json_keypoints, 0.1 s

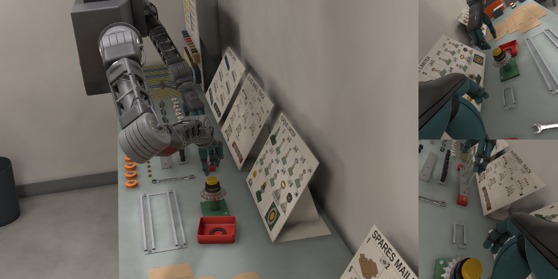R 274 -147 178, 1 -1 -100, 52 85 0, 51, tips 15 14 124, 24 80 126, 6 80 125, -10 41 66. L 262 178 199, 1 0 -100, -34 94 -1, 96, tips 15 12 123, 23 -106 124, 6 -107 126, -10 -40 66. Camera 85 -1766 1024, 11 90 -41, 98 -16 -9
{"right": {"points": [273.2, -146.2, 297.5, 255.5, -177.4, 177.6, 292.4, -116.7, 177.4], "thumb": [15.1, 14.1, 124.2], "index": [24.1, 80.2, 125.6], "middle": [6.2, 80.2, 125.5], "ring": [-9.8, 40.6, 65.5]}, "left": {"points": [260.7, 177.9, 318.8, 242.4, 232.1, 198.4, 282.0, 123.0, 199.3], "thumb": [15.1, 12.1, 123.0], "index": [23.5, -106.0, 124.2], "middle": [6.5, -106.8, 125.7], "ring": [-9.9, -40.5, 65.7]}}

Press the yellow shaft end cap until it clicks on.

{"right": {"points": [271.2, -178.2, 304.6, 242.3, -219.6, 184.8, 301.5, -138.6, 184.5], "thumb": [15.2, -0.8, 124.1], "index": [24.0, 94.6, 125.4], "middle": [6.1, 94.7, 125.4], "ring": [-9.8, 40.6, 65.0]}, "left": {"points": [260.5, 177.4, 318.5, 242.3, 231.5, 198.0, 281.8, 122.4, 199.0], "thumb": [15.1, 12.2, 123.2], "index": [23.4, -106.1, 124.5], "middle": [6.4, -107.5, 125.7], "ring": [-9.9, -40.5, 65.8]}}
